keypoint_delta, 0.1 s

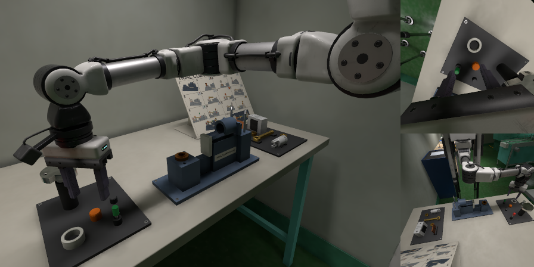R -239 283 378, 1 100 1, -99 0 13, 57. Base. Camera 382, -1 38 93, 100 2 0

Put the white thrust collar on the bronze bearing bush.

R470523472499500500498500495
